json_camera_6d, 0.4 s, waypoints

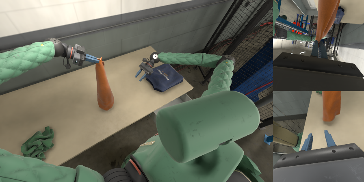R 16 -105 1014, -64 76 11, -69 -63 35, 40. L -228 -176 717, 82 16 55, -21 -81 55, 4. Base. Camera 1828, 9 -56 -82
{"right": {"position": [0.016, -0.105, 1.014], "rotation": [-0.338, -0.151, -0.929, -0.692, -0.629, 0.354], "gripper": 0.040}, "left": {"position": [-0.228, -0.176, 0.717], "rotation": [-0.535, 0.562, 0.631, -0.210, -0.812, 0.545], "gripper": 0.004}, "base": [0.000, 0.000, 0.000]}

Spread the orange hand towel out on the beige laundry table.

{"right": {"position": [0.016, -0.105, 1.014], "rotation": [-0.339, -0.150, -0.929, -0.692, -0.629, 0.354], "gripper": 0.040}, "left": {"position": [-0.228, -0.176, 0.717], "rotation": [-0.535, 0.560, 0.632, -0.206, -0.812, 0.546], "gripper": 0.000}, "base": [0.000, 0.000, 0.000]}
